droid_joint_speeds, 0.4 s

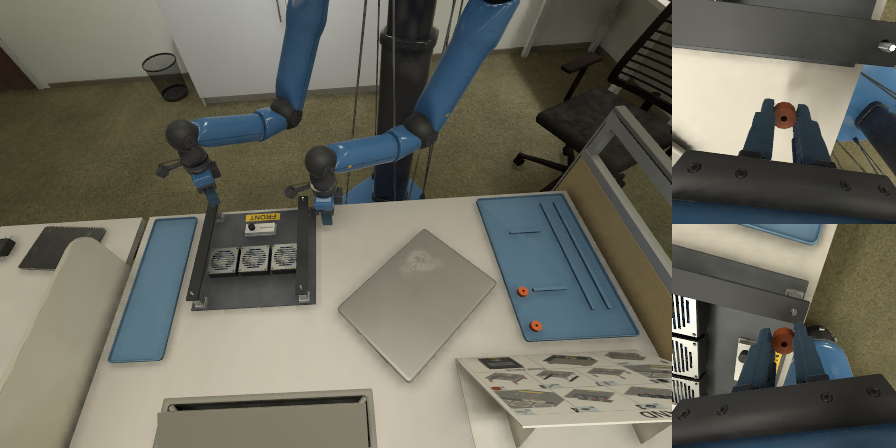R joints 25 21 96 0 -113 -161, 513 -419 872, 5 -2 -100, -70 -71 -2, 23. L joints -39 21 87 0 -108 145, 453 -87 827, 0 0 -100, -96 -28 0, 23. Torso joints 647. Base. Camera 953 157 1598, -52 -23 -83, -32 94 -6

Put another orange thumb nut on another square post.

[0.08, 0.01, -0.05, 0.00, -0.02, -0.11, 1.00, -0.30, 0.17, 0.04, -0.01, -0.21, 0.50, 1.00, 0.000, 0.000, 0.000, 0.000]
